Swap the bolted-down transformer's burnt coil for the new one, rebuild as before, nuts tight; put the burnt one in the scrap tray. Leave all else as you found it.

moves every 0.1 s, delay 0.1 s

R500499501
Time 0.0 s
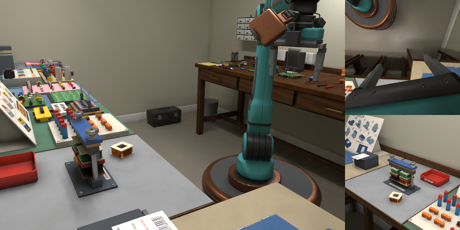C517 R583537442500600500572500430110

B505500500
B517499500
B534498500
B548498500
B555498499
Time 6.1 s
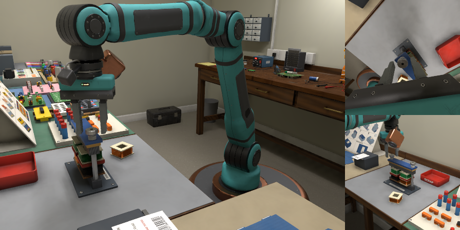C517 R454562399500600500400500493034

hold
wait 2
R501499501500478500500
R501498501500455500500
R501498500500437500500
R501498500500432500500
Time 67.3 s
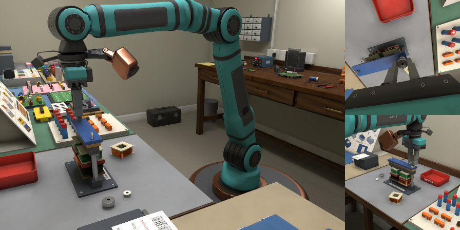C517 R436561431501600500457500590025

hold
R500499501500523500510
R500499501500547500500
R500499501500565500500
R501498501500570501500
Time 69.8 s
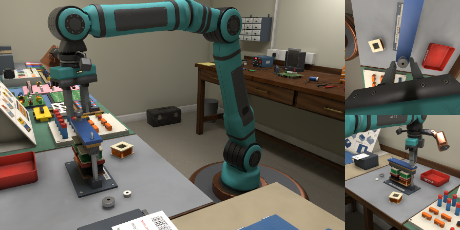C517 R435561432500600500431500428035

R501498500501569500500
R501499500501570499500
R501499500500570499500
R501499501500563500487
R501498501500525500500
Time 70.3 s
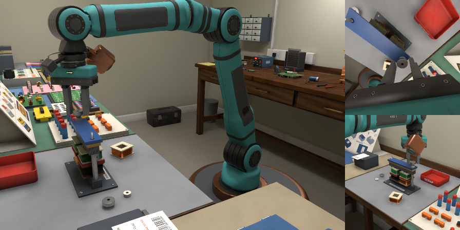C517 R435561431500600500403500522035

R501498501500482500500
R500499501500448500500
R500499501500436500500
R500499501500433500496
R501499501500434500500
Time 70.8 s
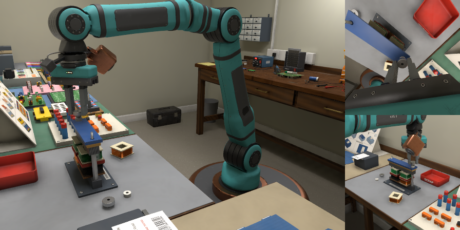C517 R436561431500600500400500506025

R501499501500434500500
R501499501500434500500
R501499501500434500500
R501499501500434500500
R501498501500435500500
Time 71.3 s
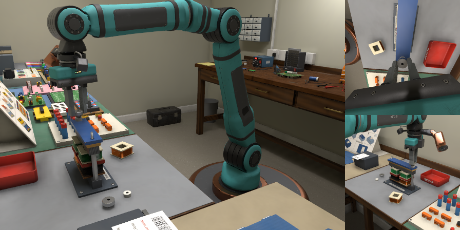C517 R435561431501600500440500420025

R501498501500435500500
R501499501500434500500
R501499502500434500500
R501499502500434500500
R501499502500434500500
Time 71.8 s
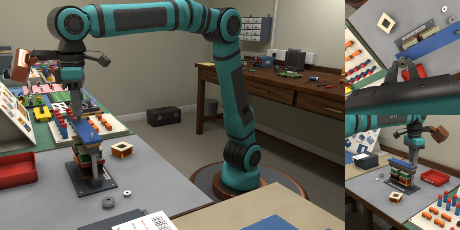C517 R435561431500600501532500405025

R501498502500434500500
R501498502500434500500
R501498502500435500500
R501499502500435500500
R501499502500434500500
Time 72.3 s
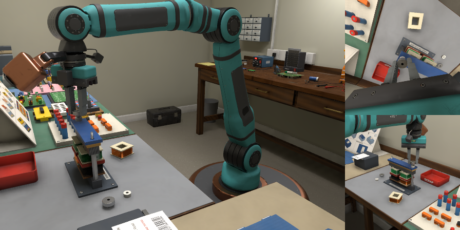C517 R435561431500600500597500474025

R501498502500434500500
R500499502500434500500
R500499502500435500500
R500499502501434500500
R500498502501438500500
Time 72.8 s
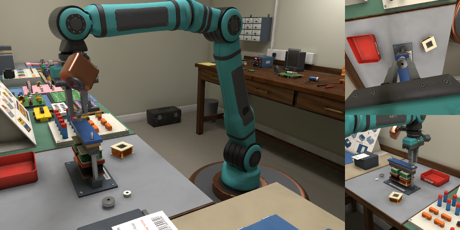C517 R436561431499600499576501565025

R500497502501456500500
R500496502501477500500
hold
hold
hold
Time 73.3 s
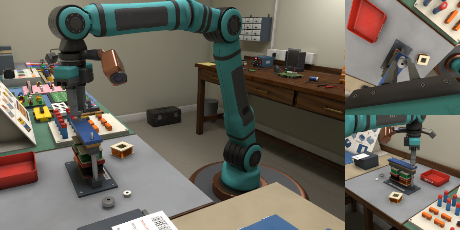C517 R436561431500600500527500596025

R500493501
R499488504
R494483519
R489485536
R484501548
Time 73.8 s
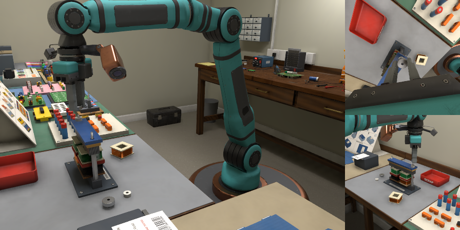C517 R434557434500600500527500596025

R484521549
R488544537
R493558524
R497567511
R499569504
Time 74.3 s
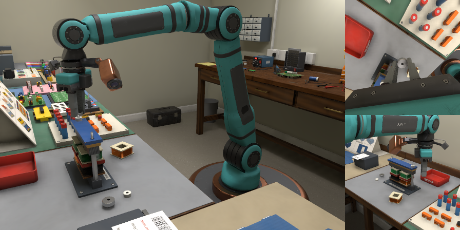C517 R429571450500600500527500596025

R501563501
R502553501
R502538501
R502525501
R501513500
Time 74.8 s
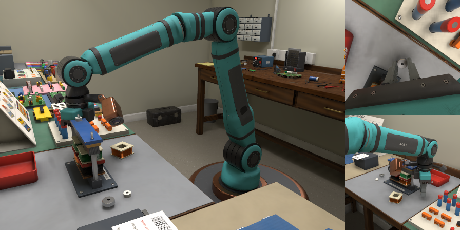C517 R429595451500600500527500596025

hold
hold
hold
R501499500500500500513
hold
hold
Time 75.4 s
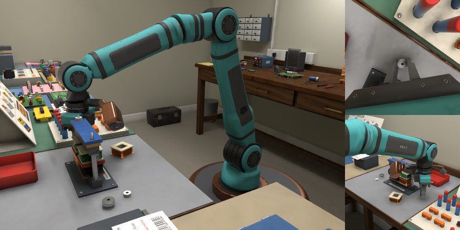C517 R429598451500600500527500596025

hold
R501493500
R501484500
R501467500
R501450500
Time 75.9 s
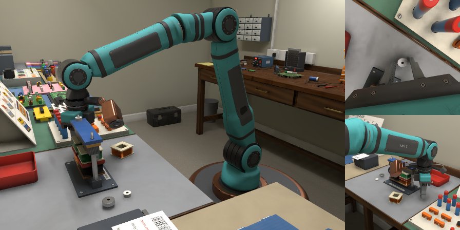C517 R429596451500600500527500596038

R502436499
R502429497
R504431493500501500497
R506440487500503500500
R508454481500515500500
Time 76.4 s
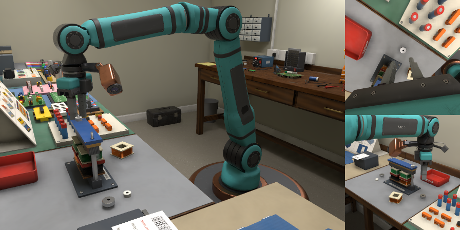C517 R429569450500600500527500596035

R509470478500534500500
R510483474500551500500
R512493469500559500500
R513500466500561500500
R512507469500562500500
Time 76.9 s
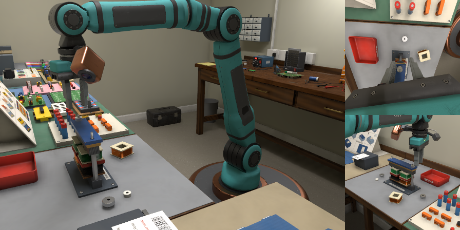C517 R433559439500600501576500565035

R509512478499555501500
R505516489499536501500
R503515496
R502510500
R501504500500500500478
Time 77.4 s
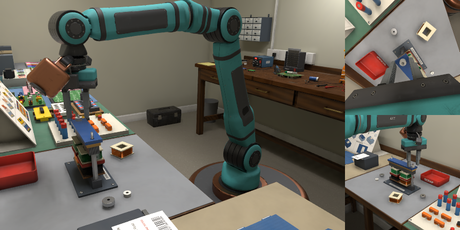C517 R435564432500600500599500511035

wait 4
R501499501500500500496
hold
hold
R501486500
R502475503500502500500
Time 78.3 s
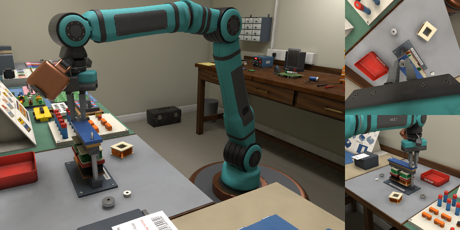C517 R435565432500600500599500512016

R506470519500513500500
R511477538500528500500
R515497552500542500500
R515519553500550501500
R512544540500549501500
